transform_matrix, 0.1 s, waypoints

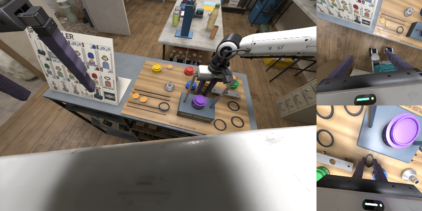R 451 -272 23, 0 0 -100, 17 98 0, 31. L 301 197 307, 0 0 -100, 7 -100 0, 128. Base. Head -6 60. Camera 136 -7 487, 49 -5 -87, -10 -99 0
right matrix: -0.985 0.174 -0.003 0.451 0.174 0.985 0.002 -0.272 0.003 0.001 -1.000 0.023; gripper: 0.031
left matrix: 0.998 0.067 0.000 0.301 0.067 -0.998 0.004 0.197 0.000 -0.004 -1.000 0.307; gripper: 0.128
base: 0.000 0.000 0.000
head: -0.101 1.051

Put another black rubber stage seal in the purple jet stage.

right matrix: -0.999 -0.038 -0.002 0.450 -0.038 0.999 0.002 -0.282 0.002 0.002 -1.000 0.072; gripper: 0.029
left matrix: 0.998 0.067 0.000 0.301 0.067 -0.998 0.004 0.197 0.000 -0.004 -1.000 0.308
base: -0.001 0.000 0.000
head: -0.098 1.044
